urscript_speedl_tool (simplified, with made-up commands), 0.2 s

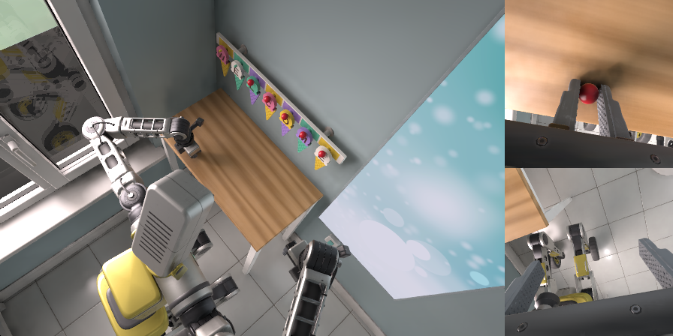R 198 891 121, 0 100 0, 54 0 -84, 110. L -149 1163 609, 10 99 9, 64 0 -77, 21. Base. Camera 1178, 7 90 43, 100 -8 0

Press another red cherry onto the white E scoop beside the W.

right: speedl(in_tool([0.000, 0.000, 0.000, 0.00, 0.00, 0.00]), a=5)
right: rq_move(0)
left: speedl(in_tool([0.013, -0.001, -0.065, 0.00, 0.11, 0.00]), a=5)
left: rq_move(255)
set_base([0.000, 0.000, 0.00])
